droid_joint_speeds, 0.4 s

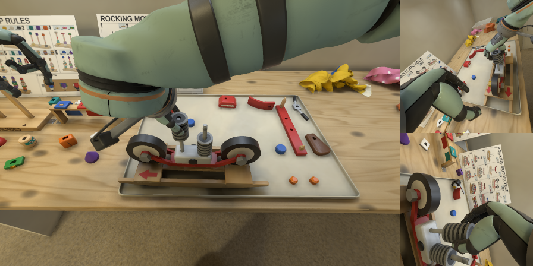R joints 143 31 -96 102 -125 97 -135, 495 52 192, 8 -38 -92, 94 33 -5, 32, tips 13 15 104, 18 59 105, 3 59 106. L joints 103 99 -62 96 164 -92 15, 500 299 285, -25 -24 -94, -71 71 0, 22, tips 13 -15 104, 12 -63 105, 6 -36 62. Torso joints 114. Base. Head 0 31. Camera 245 3 450, 66 0 -76, 0 -100 0

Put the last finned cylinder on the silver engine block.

[-0.21, -0.11, -0.08, 0.08, -0.22, -0.06, 0.25, 0.80, 0.000, 0.004, -0.002, 0.001, -0.002, -0.003, 0.000, 0.000, 0.000, 0.00, 0.00, 0.00, 0.00, 0.00, 0.00, 0.00, 0.72, 0.000, 0.000, 0.000, 0.000, 0.000, 0.000, 0.000, 0.000, 0.000, 0.001, 0.000, 0.000, 0.000, 0.00, 0.00]
